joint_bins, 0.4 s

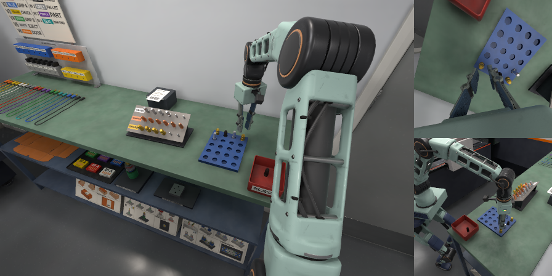R joints 20 35 13 78 -7 68 -24, 585 -116 91, 0 1 -100, -29 96 1, 27. Torso joints 297. Base. Camera 3 122 562, 74 -11 -66, -15 -99 0

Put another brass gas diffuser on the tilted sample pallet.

129 130 127 131 128 123 127 50 128 128 128 128
